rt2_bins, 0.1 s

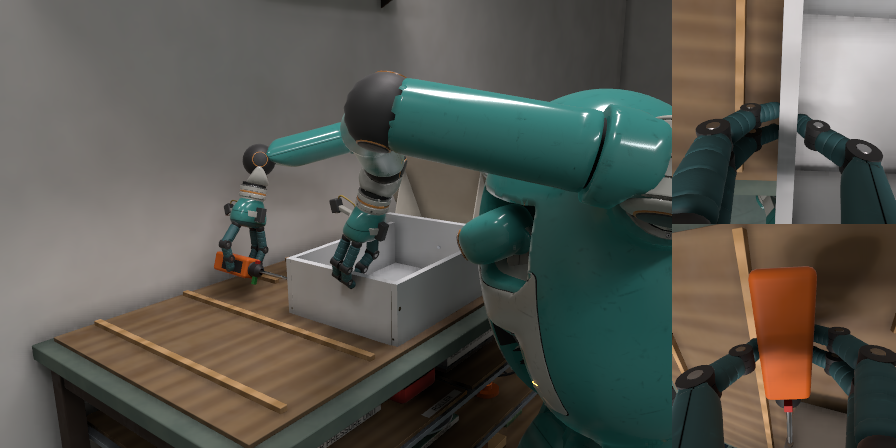R 518 -501 81, 24 20 -95, -72 -62 -32, 35, tips 0 -25 145, 12 28 146, -12 28 146. L 315 -256 118, 21 -27 -94, -77 -64 1, 8, tips 0 16 144, 12 -9 145, -12 -9 145. Base. Camera 504 799 480, -15 -96 -24, -99 16 -3

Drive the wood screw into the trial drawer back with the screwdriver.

0 129 127 128 128 128 128 214 128 128 128 128 128 128 128 128 128 128 128 128 128 128 128 255 128 128 128 128 128 128 128 128 128 128 128 128
